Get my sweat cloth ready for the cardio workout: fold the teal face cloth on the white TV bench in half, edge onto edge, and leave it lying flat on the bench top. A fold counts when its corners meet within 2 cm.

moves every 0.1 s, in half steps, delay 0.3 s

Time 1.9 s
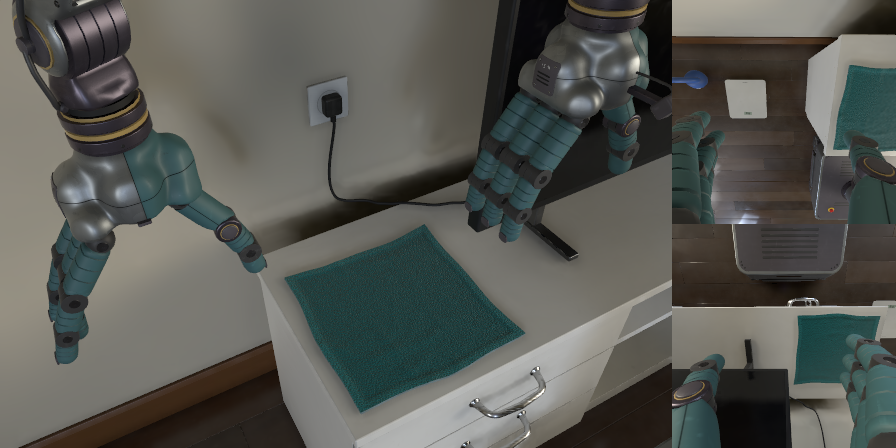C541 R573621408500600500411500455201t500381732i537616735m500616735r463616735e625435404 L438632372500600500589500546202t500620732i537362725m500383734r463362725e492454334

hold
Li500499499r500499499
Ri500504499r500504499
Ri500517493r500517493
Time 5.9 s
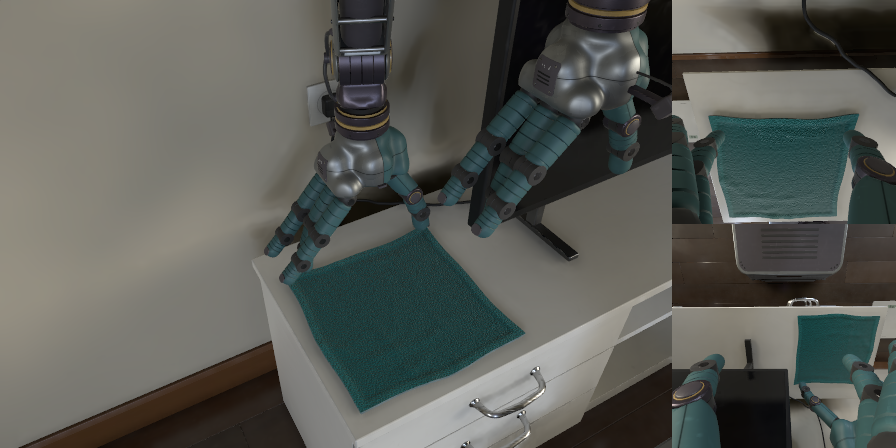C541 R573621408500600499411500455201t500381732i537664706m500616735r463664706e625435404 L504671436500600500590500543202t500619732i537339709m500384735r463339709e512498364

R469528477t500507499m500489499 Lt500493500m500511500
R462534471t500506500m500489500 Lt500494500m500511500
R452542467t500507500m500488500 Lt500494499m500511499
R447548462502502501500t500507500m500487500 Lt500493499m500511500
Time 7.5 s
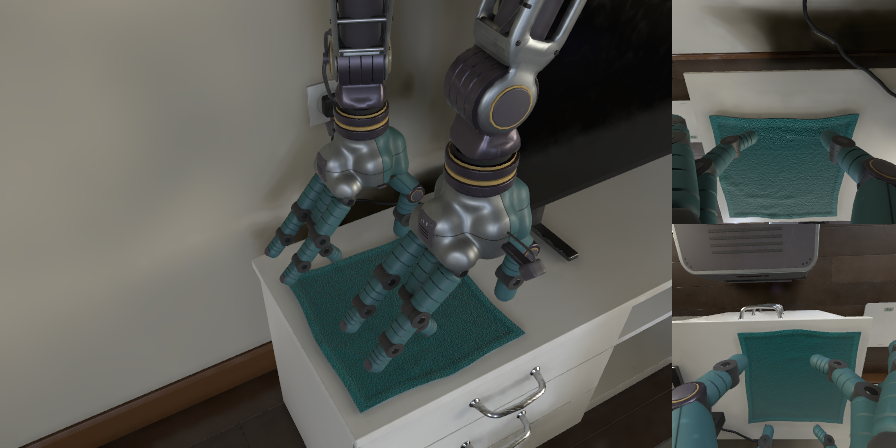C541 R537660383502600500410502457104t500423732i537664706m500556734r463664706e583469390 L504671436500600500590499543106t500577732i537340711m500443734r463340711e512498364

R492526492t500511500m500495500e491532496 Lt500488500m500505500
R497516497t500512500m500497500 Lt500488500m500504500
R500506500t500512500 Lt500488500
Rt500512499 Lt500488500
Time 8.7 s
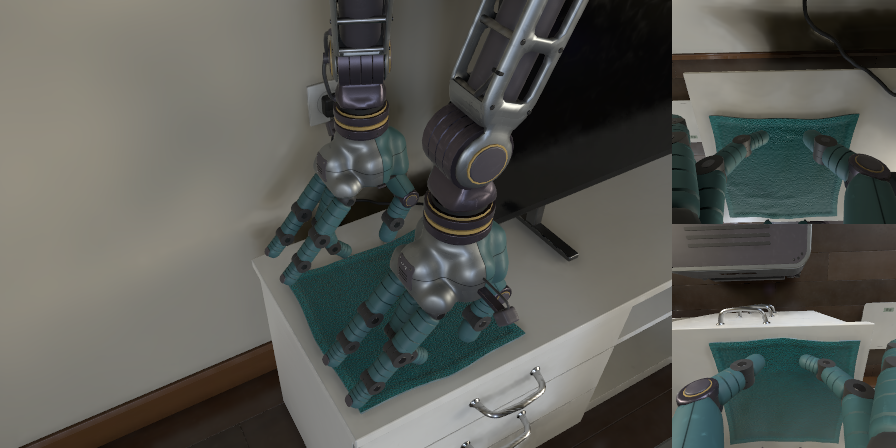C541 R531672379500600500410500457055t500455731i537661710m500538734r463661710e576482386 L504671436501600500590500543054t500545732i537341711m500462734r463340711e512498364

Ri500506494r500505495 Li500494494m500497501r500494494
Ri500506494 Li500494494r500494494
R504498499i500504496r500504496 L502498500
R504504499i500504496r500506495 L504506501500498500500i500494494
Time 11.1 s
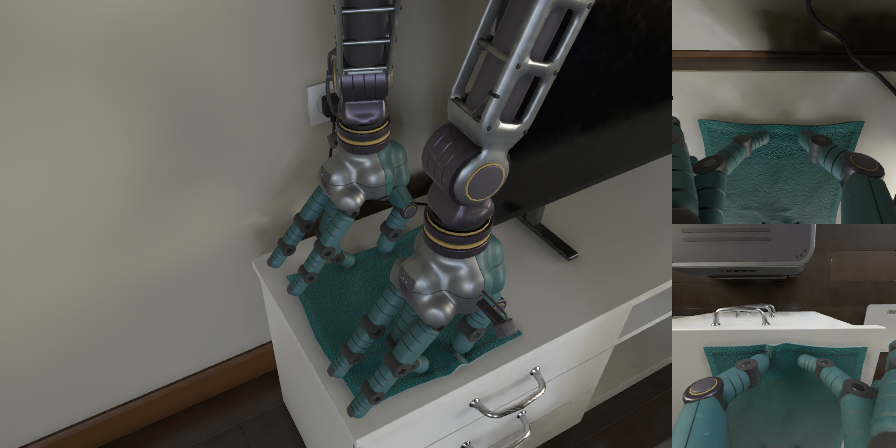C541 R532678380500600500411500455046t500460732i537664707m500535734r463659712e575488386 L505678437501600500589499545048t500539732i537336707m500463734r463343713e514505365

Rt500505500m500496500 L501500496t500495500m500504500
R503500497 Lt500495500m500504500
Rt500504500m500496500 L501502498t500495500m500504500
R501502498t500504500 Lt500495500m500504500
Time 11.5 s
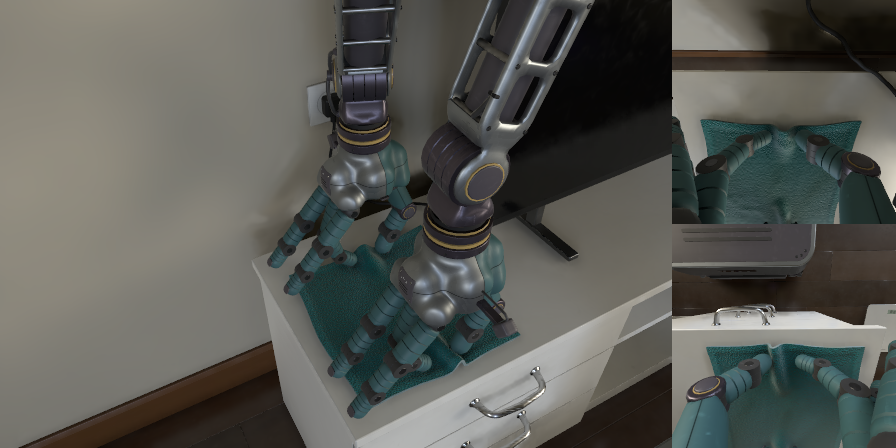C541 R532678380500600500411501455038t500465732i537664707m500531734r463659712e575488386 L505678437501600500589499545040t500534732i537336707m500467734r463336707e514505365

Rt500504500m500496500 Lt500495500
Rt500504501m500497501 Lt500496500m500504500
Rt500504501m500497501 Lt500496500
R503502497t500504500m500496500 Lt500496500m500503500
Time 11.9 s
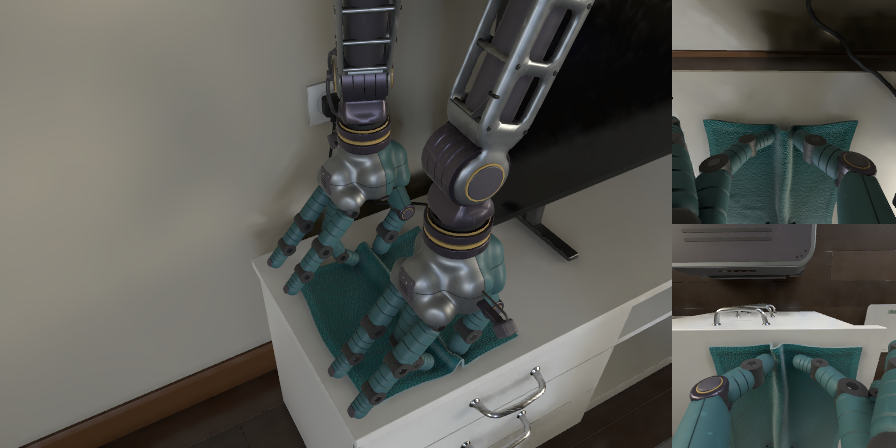C541 R532678380501600500411501455030t500469731i537664707m500527734r463659712e575488386 L505678437501600500589499545030t500529732i537336707m500471734r463336707e514505365

Rt500505500m500495500 Lt500496501m500503501
R503502497t500505500m500495500 Lt500496501m500503501
Rt500505500m500496500 L501502496t500496500m500504500
Rt500505500m500496500 Lt500495500m500505500
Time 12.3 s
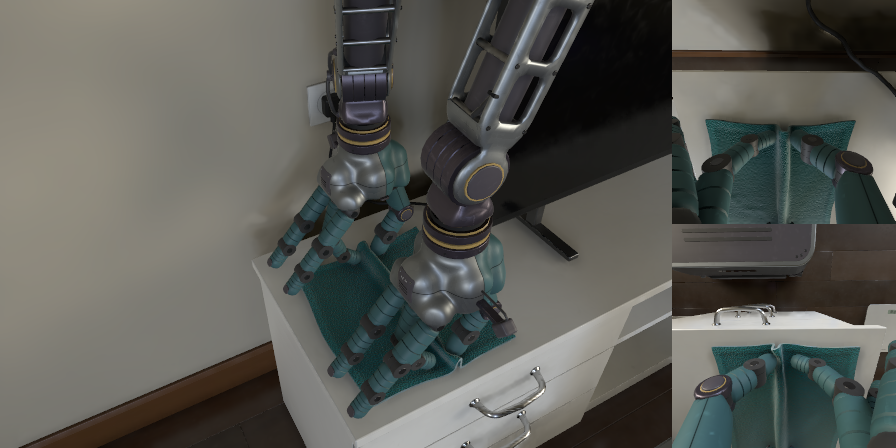C541 R532678380501600500411501455021t500474732i537664707m500523734r463659712e575488386 L505678437501600500589499545021t500524732i537336707m500475734r463336707e514505365

Rt500505500m500496500 Lt500495500m500505500
Rt500505500m500496500 Lt500495500m500504500
Rt500505500m500496500 Lt500495500m500505500
Rt500504500m500496500 L501500498t500495500
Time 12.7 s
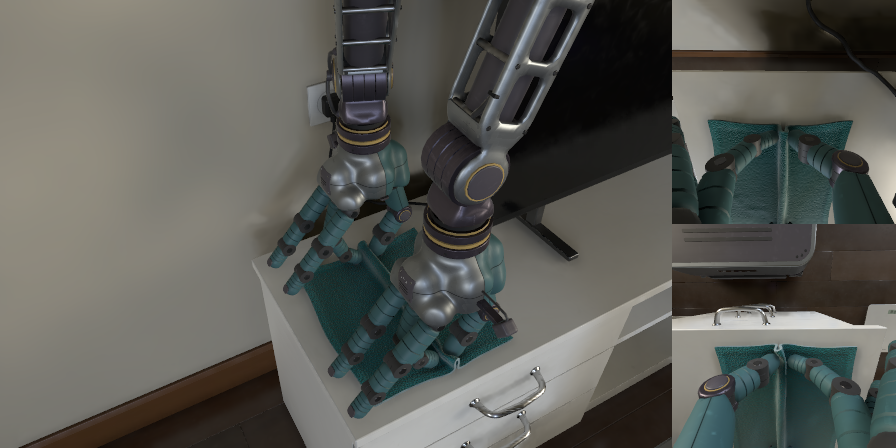C541 R532678380501600500411501455011t500479732i537664707m500518734r463659712e575488386 L505678437501600500589499545013t500520732i537336707m500479734r463336707e514505365

Rt500504500m500496500 Lt500496500m500504500
Rt500499500m500495500 L501502498t500501500m500505500
Rt500501500m500499500 Lm500506500
Rt500506498i500498502m500493497r500504497 Lt500496499i500501500m500506498r500501501
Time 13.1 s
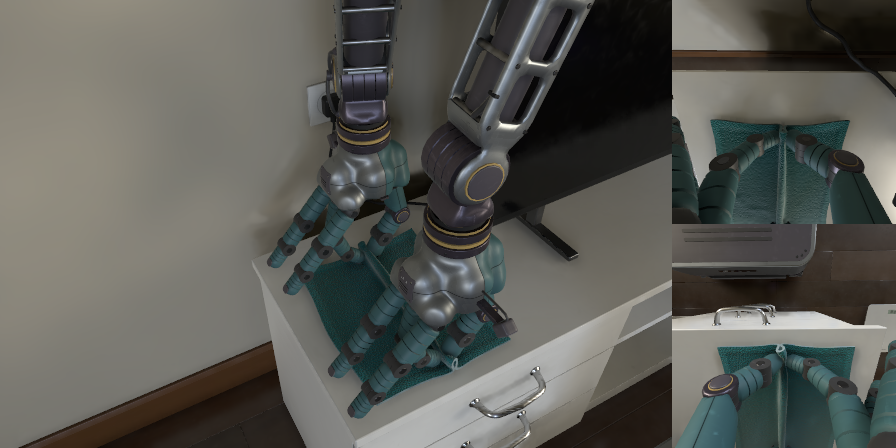C541 R532678380501600500411501455004t500483732i537664707m500515735r463659712e575488386 L505678437501600500589499545005t500515732i537336707m500483735r463336707e514505365

Rt500510496i500493506m500488494r500498501 L503502497t500491497i500505504m500510495r500505504
Rt500512495i500489509m500484493r500493506 Lt500487495i500510508m500516492r500511509
Ri500489509r500490508 Li500510508r500511509
Ri500490508r500490508 Li500510508r500510508
Ri500490507r500490508 Li500510507r500510507
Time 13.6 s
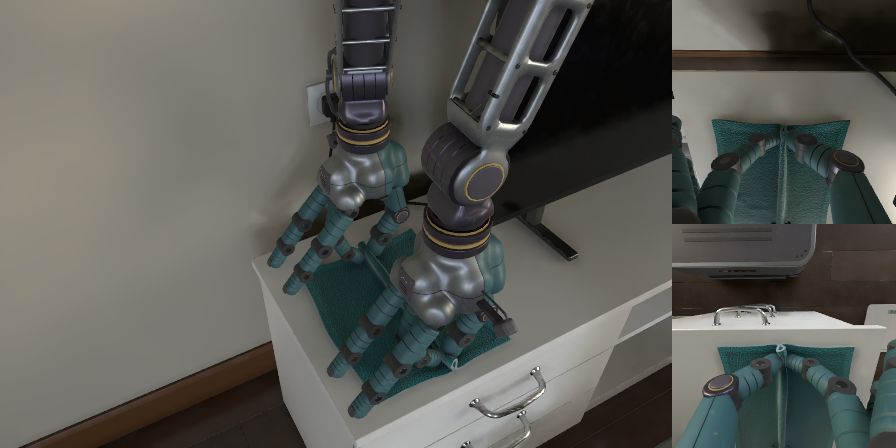C541 R532678380501600500411501455003t500483732i537662709m500514734r463660711e575488386 L505678437501600500589499545004t500516732i537338709m500484735r463337708e514505365

Ri500489507r500494504 Li500511507r500511507
Ri500491506 Li500511507r500511507
Ri500490506r500496502 Li500511507r500511507
R501498498i500490505r500495503 L501498498i500511506r500511506
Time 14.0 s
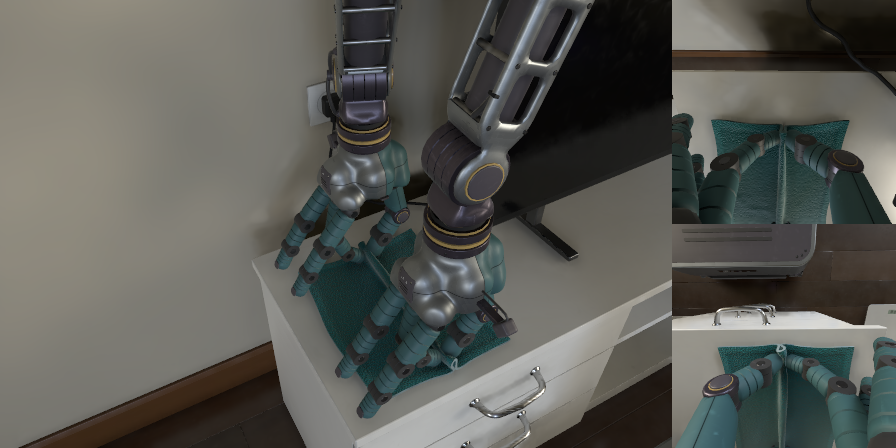C541 R532678380501600500411501455002t500483732i537649719m500514734r463646721e575488386 L505678437501600500589499545003t500515732i537350718m500484734r463351719e514505366

R501484498i500494503r500494503 L501484498i500511506r500509505
R501468498i500494503r500494503 L501468498i500510505r500506503
R501446498i500493503r500495503 L501446498i500508504r500506503
R501434498i500494503r500494503 L504432499
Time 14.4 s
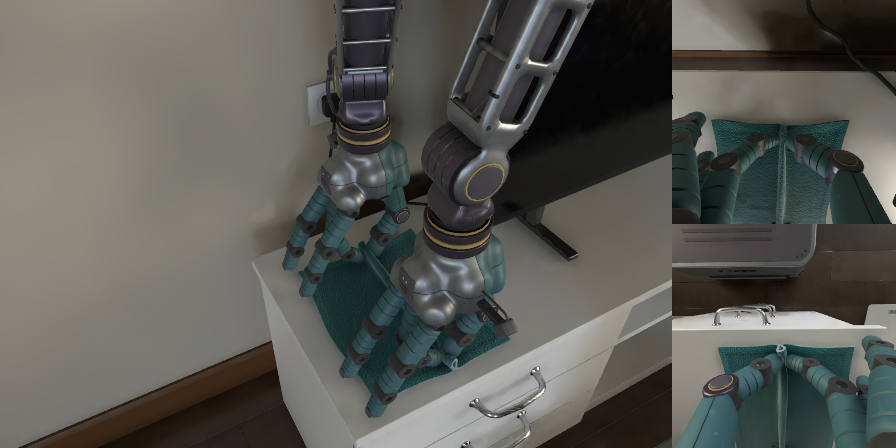C541 R532678380501600500411501455002t500483732i537635727m500514734r463640725e575488386 L505678437501600500589499545003t500515732i537364727m500484734r463365727e514505365

R501436498i500495502 L502434500i500503501
R504448499i500497501 L502446500r500503501
R504472499r500497501 L500470498
R502490500r500497501 Lr500502500
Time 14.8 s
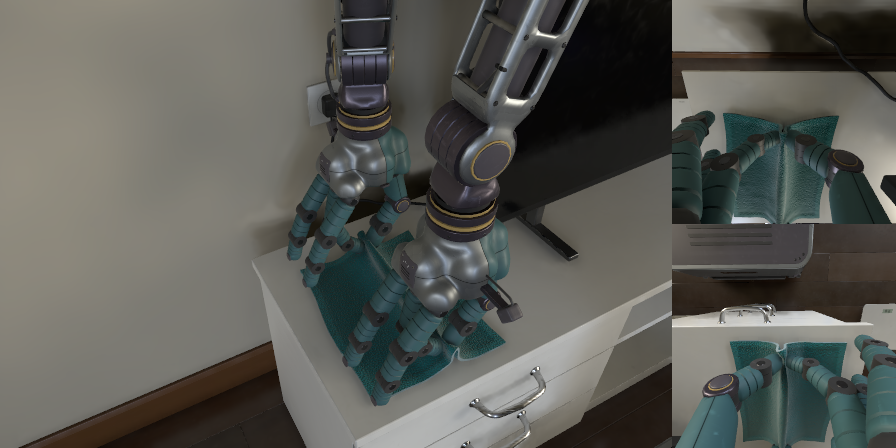C541 R532669379500600500411500455002t500483732i537628731m500514734r463634729e576479385 L505670437500600501589499545003t500515732i537374732m500484734r463372731e513495365

Rr500496501 L502498500r500501500
Rr500496501
hold
hold
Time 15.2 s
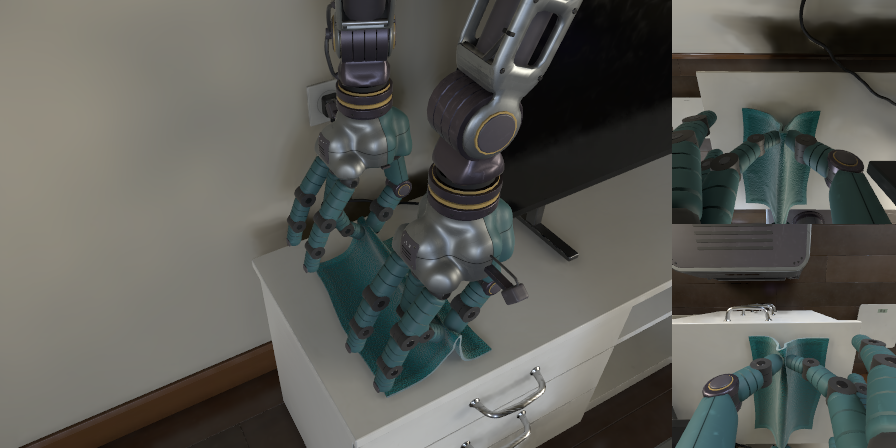C541 R532662379500600500411500455002t500483732i537624732m500514734r463628731e578473386 L505663437500600500589500545003t500515732i537376732m500484734r463376732e513489365

R502496500
R504488501 L504488501
R512470505 L511470503
R521450509 L521448509e502474500
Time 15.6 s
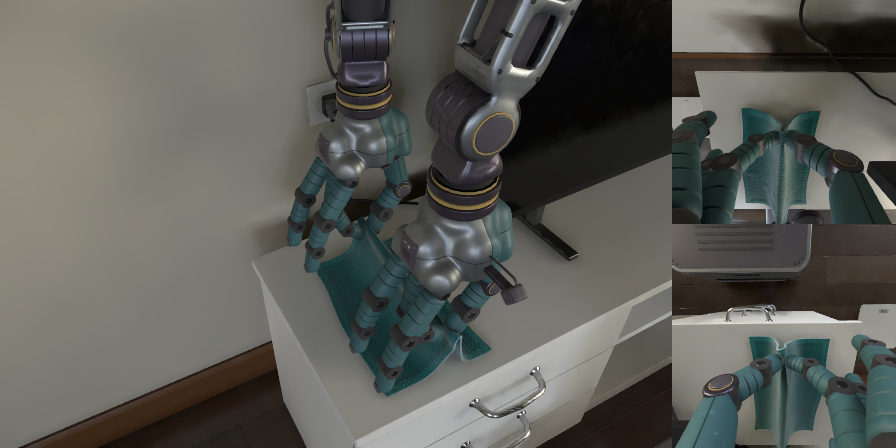C541 R532663379500600500411500455002t500483732i537624732m500514734r463624732e578474386 L505663437500600500589500545003t500515732i537376732m500484734r463376732e513490365

R532434512 L533432514
R540428519 L540426519
R545428522 L547426521
R545436522 L545434522
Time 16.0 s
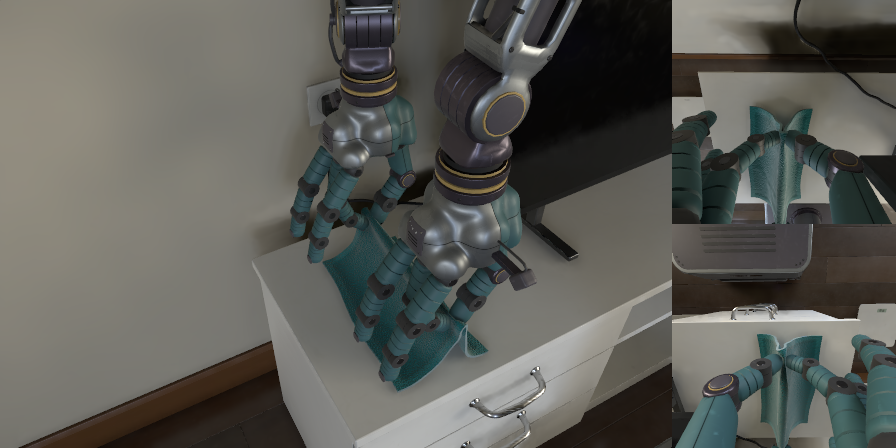C541 R534656381500600500411500455002t500483732i537624732m500514734r463624732e580469387 L507657438500600500589500546003t500515732i537376732m500484734r463376732e513485365

R540448519 L540446519
R530464513 L530462513
R521478509 L518476508
L509490504
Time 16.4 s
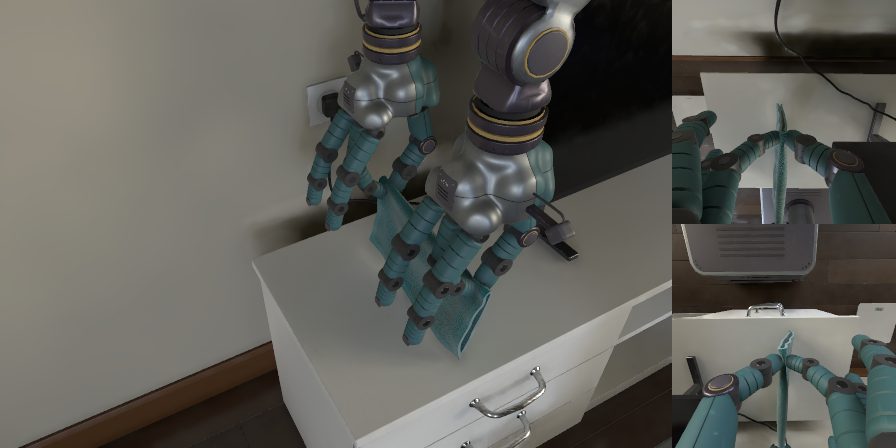C541 R543642385499600500411499455002t500483732i537624732m500514734r463624732e588454389 L516643442500600501589500546003t500515732i537376732m500484734r463376732e518474366

R502504500 L502504500
R492516494 L492516494
R481524488 L481524488
R468530481 L469528483
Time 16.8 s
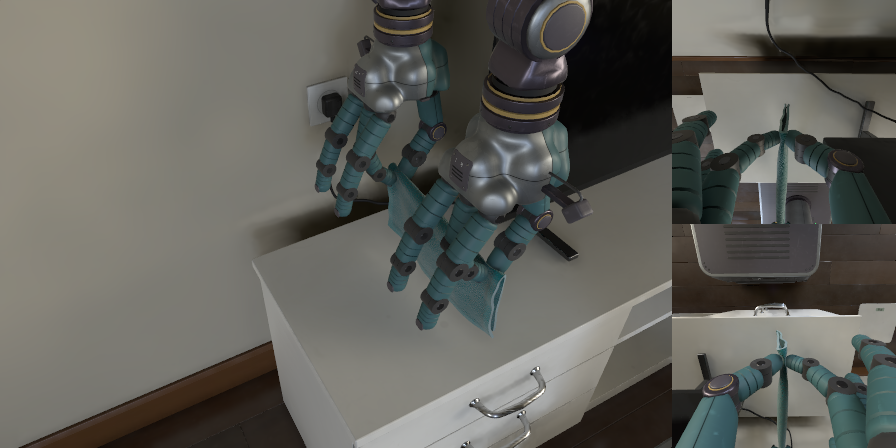C541 R546639387500600500411500455002t500483732i537624732m500514734r463624732e593450391 L519639444500600500589500545003t500515732i537376732m500484734r463376732e520470367

R461534477 L459534477
R456538474 L454540475e467542486
R450540474 L452542473e465546484
R447544472 L447542472
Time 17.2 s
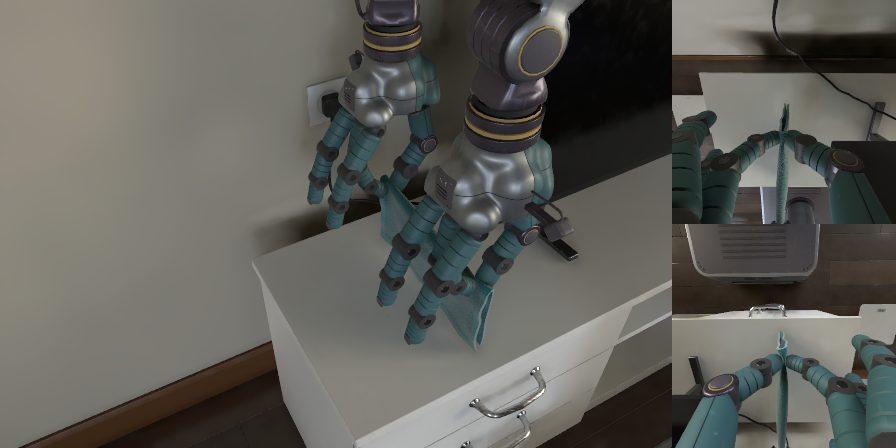C541 R540646384501600500411501455002t500483732i537624732m500514734r463624732e587458390 L513646441500600500589500545003t500515732i537376732m500484734r463376732e517476366

R447546470e465564484 L445546471
R447550470e467568484 L447550470
R446552473e466570480 L446552473
R447554472e467572477 L447552472
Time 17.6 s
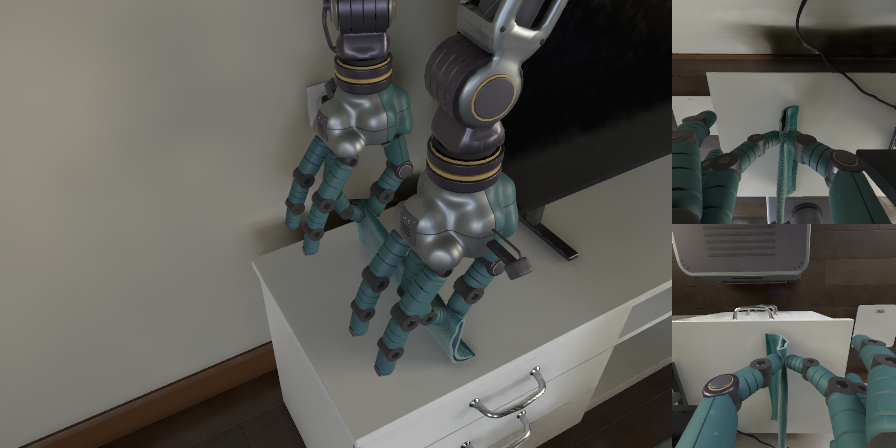C541 R531654379502600500411501455002t500483732i537624732m500514734r463624732e582466387 L504654436501600500589500545003t500515732i537376732m500484734r463376732e512482363

R450552474e472570478 L449552472
R452550473e476566477 L452550473
R455542476e478562477 L455542476
R459534477e482554480 L460532479
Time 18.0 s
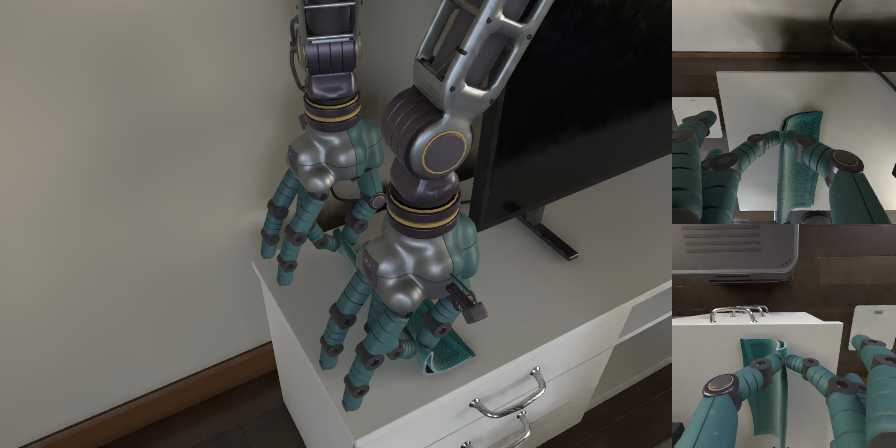C541 R520666373502600500411502455002t500483732i537624732m500514734r463624732e575480384 L492666431501600499589499545003t500515732i537376732m500484734r463376732e506492360

R466522482 L468520481
R476508488 L478508487
R486502493 L485504491
R493500496 L493500496
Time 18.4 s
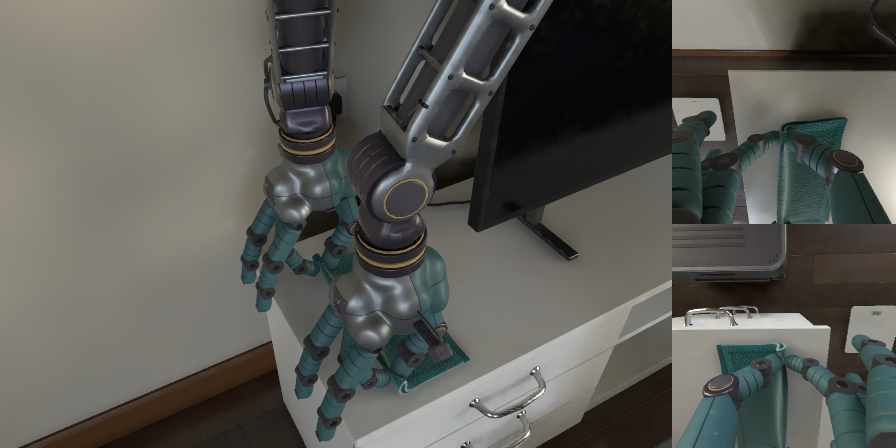C541 R511675368502600500411502455002t500483732i537624732m500514734r463624732e570493379 L483675426501600500589499545003t500515732i537376732m500484734r463376732e501502356

hold
hold
hold
Rt500509496i500503499m500486494r500503499 L501496498t500491496i500497499m500514494r500497499
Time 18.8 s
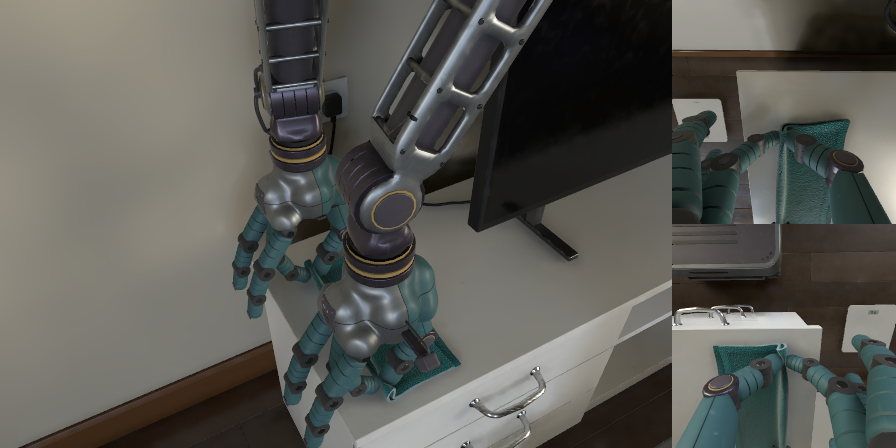C541 R507676367501600500411501455002t500483732i537624732m500514734r463624732e569496377 L480677424501600500589499545003t500515732i537376732m500484734r463376732e500504354

Rt500499498i500517491m500498497r500517492 Lt500502498i500483491m500503497r500483491
Rt500487500i500522488m500513500r500524487 Lt500515500i500472484m500489499r500472484
Rt500482501i500528483m500519501r500529482 L502494500t500520500m500484500
Rt500482501i500524483m500519502r500523484 Lt500520501i500479485m500482501r500479485
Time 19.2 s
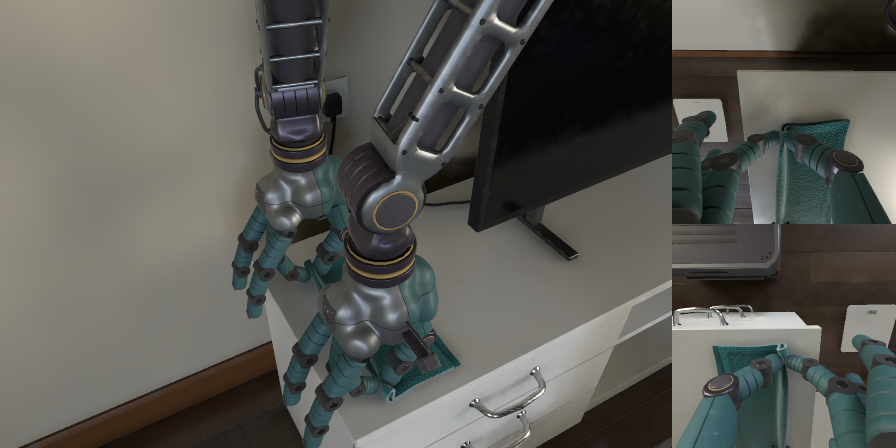C541 R507676367500600500411500455003t500483731i537629730m500514734r463629730e569496377 L480677424500600500589500545004t500515731i537371730m500484734r463371730e500503355

Rt500490501i500517486m500510501r500517487 Lt500511500i500484488m500490501r500484488
R502496500t500496500m500503500 Lt500504500m500497500
Ri500506494
R502494500i500504497 Lt500498500i500500499m500503500r500500499
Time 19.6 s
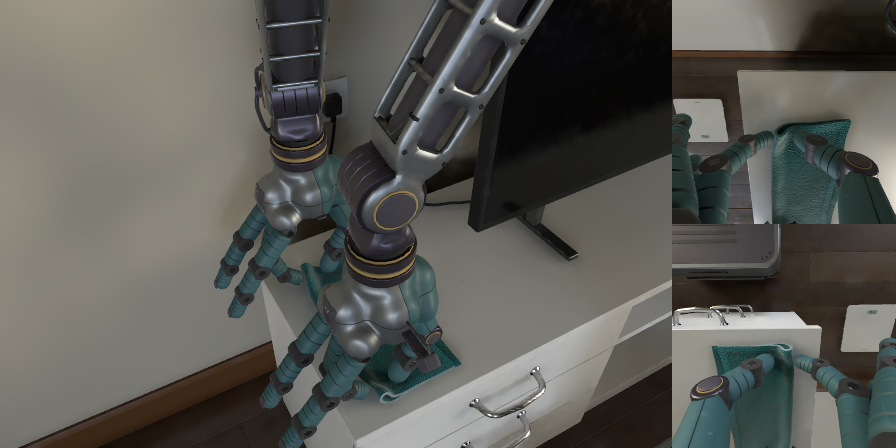C541 R507676367500600500411500455037t500466732i537658712m500532735r463659712e569496377 L480676424500600500589500545038t500534732i537345714m500468734r463344714e500503355

R502492500 L502494500t500494499i500505504m500508498r500505504
R501488498i500506494 L500488500t500491498i500510508m500514496r500510508
R500484498 L500482498i500510508m500511497r500510508
R495476497 L495474495t500504501i500495496m500493502r500495496
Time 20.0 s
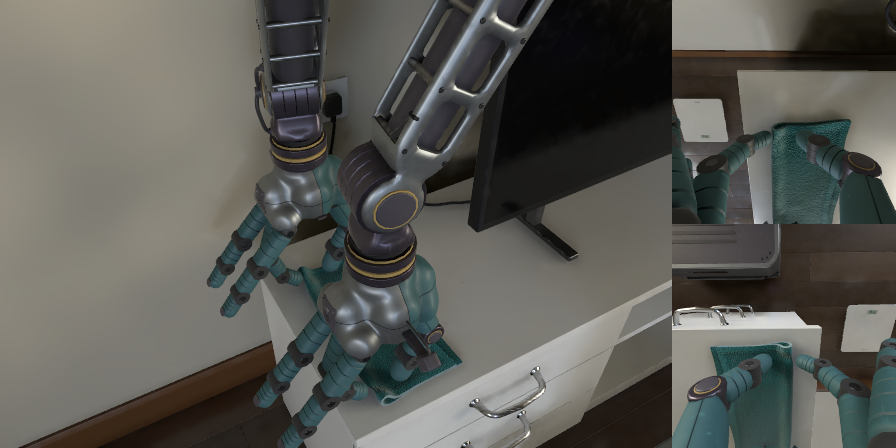C541 R507676367500600500411500455040t500465732i537659711m500533735r463664707e569496377 L480676424500600500589500545039t500535731i537337708m500468734r463337708e500503355

R490472494 L492472492
R483474490 L483472490
R478482485 L478482487
R476494486 L478494485
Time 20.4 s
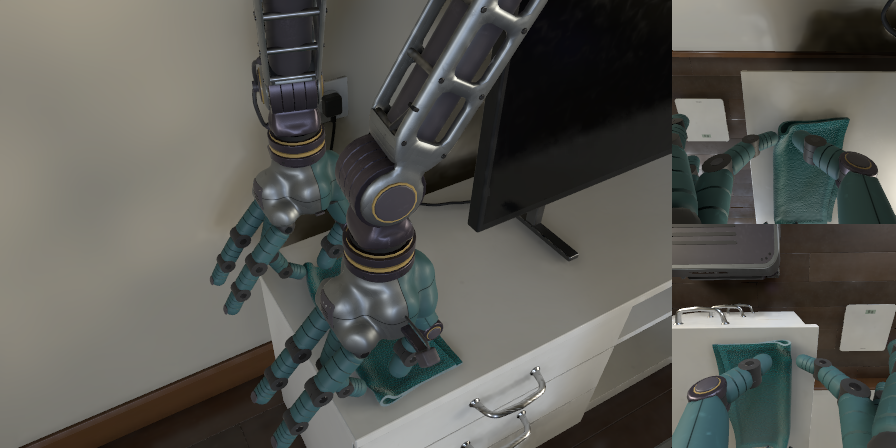C541 R506673367500600500411500455040t500464732i537664707m500533735r463664707e569493377 L479673424500600500589500545029t500531731i537341711m500474733r463341711e499501354

R480508487 L481508488
R485520491 L486518493
R493526496 L490526494
R497526497 L497526497
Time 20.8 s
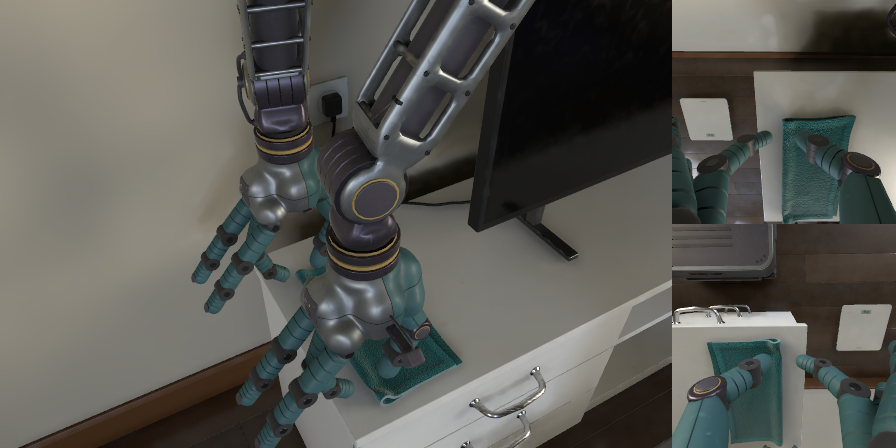C541 R502671364501600500411501455040t500464732i537664706m500533735r463664707e568493375 L475671421500600500589500545039t500535732i537336707m500467734r463336707e497498352

R500520500 L500520498
R501512498 L502512500
R502504500
hold
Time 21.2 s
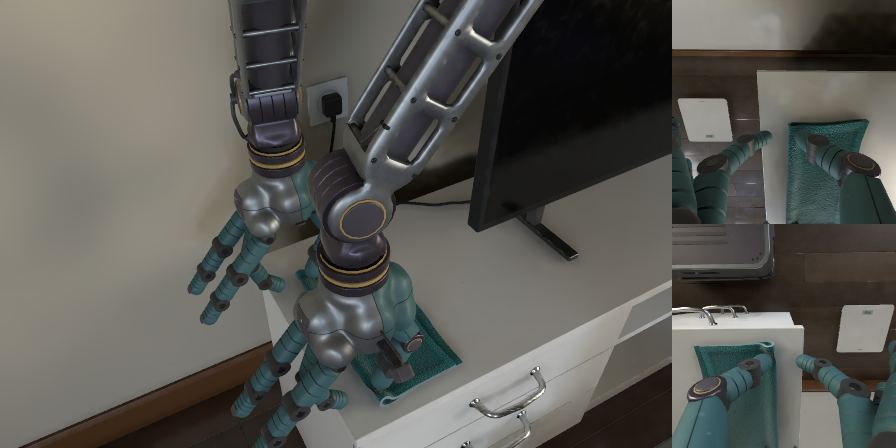C541 R500676363501600500411501455040t500464732i537664706m500533735r463664707e566499373 L473677421501600500589499545040t500535732i537336707m500467734r463336707e497504351

hold
hold
R502492500 L501492498
R502480500 L502480500t500502501
R507456502 L506456500e496474499
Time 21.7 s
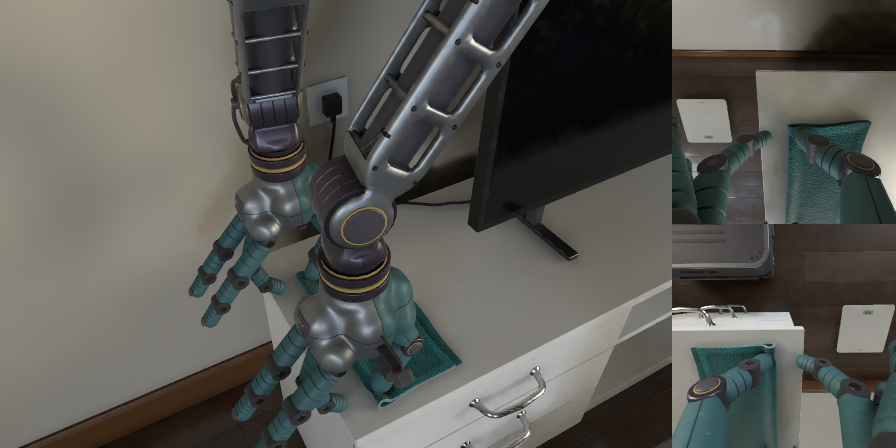C541 R500678363501600500411501455040t500464732i537664706m500533735r463664707e566501373 L473678421501600500589499545039t500535731i537336707m500467734r463336707e497506351

R512434505 L512432505e495452497
R521416509 L523414509t500499500
R530410513 L533408514
R537410517 L537412517
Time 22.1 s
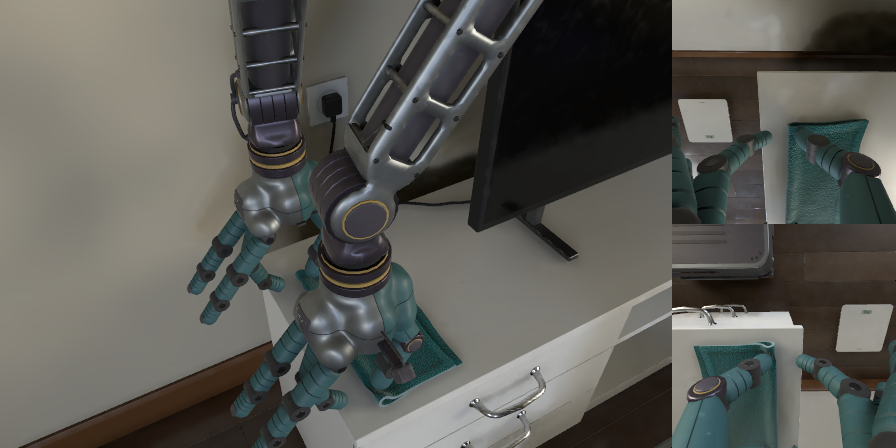C541 R500674363500600500411500455040t500464732i537664706m500533735r463664707e566497373 L473675421501600500589499545040t500536732i537336707m500467734r463336707e496502351

R540420519 L538418519
R537438515 L537436515
R530452513 L532452512
R521470509 L521470509
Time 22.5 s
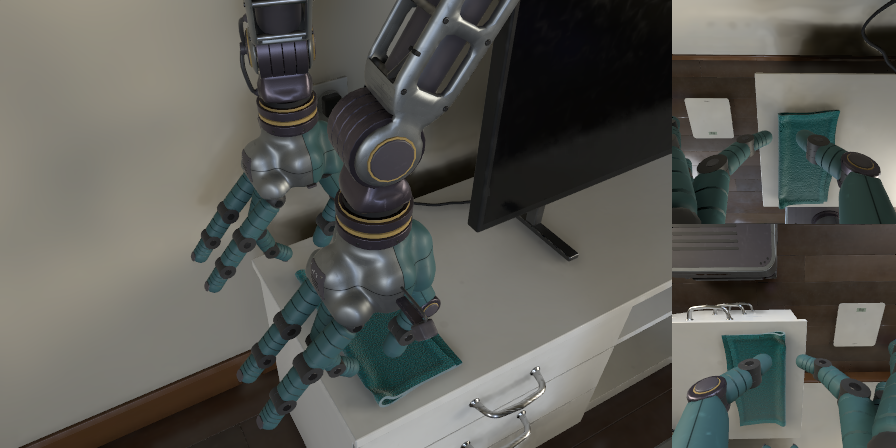C541 R505657366499600501411499455040t500464732i537664706m500533735r463664707e570478377 L478658424500600501589500546040t500535732i537336707m500467734r463336707e498485352

R512482505 L512482505e496508501
R506492500e505510513 L505490503
R502494500e503514512
R504498499
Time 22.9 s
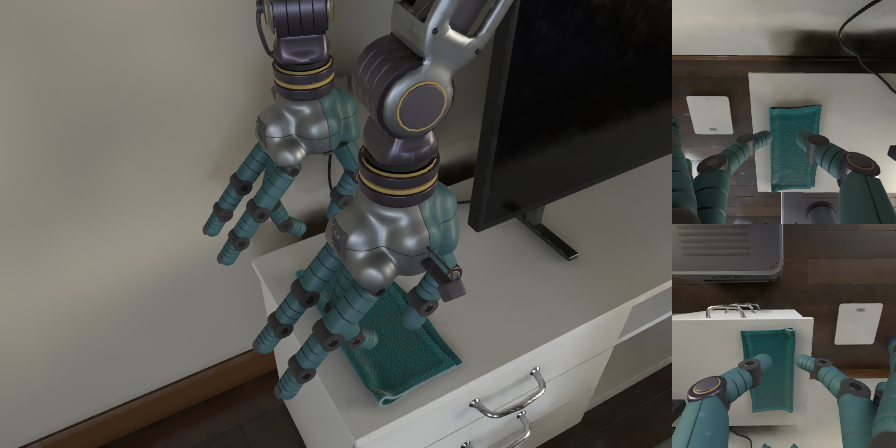C541 R511647369499600500411499455040t500464732i537664706m500533735r463664707e575468380 L484648426500600500589500546040t500535732i537336707m500467734r463336707e501476353

hold
hold
hold
hold
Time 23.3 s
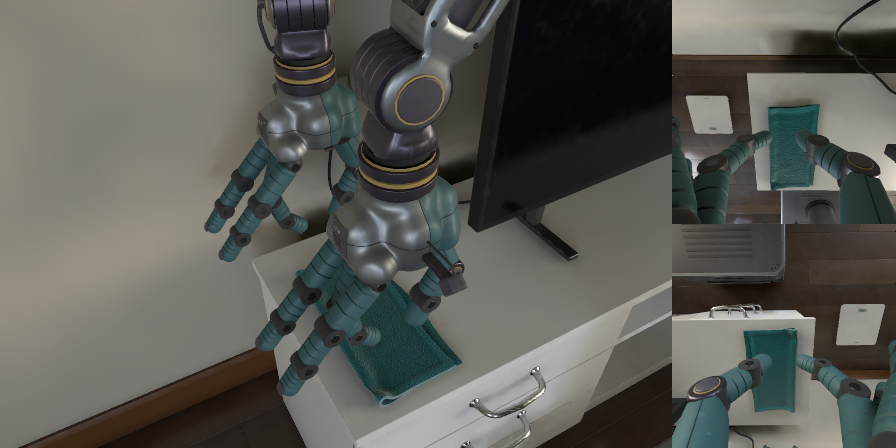C541 R512647369500600500411500455040t500464732i537664706m500533735r463664707e576468381 L485647427500600500589500545040t500535732i537336707m500467734r463336707e500477353

hold
hold
hold
hold
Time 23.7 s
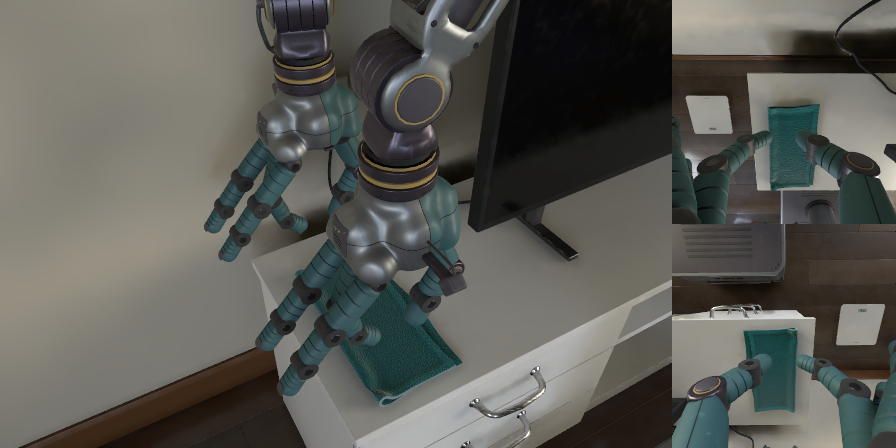C541 R512647369500600500411500455040t500464732i537664706m500533735r463664707e576468381 L485647427500600500589500545040t500535732i537336707m500467734r463336707e500477353

hold
hold
hold
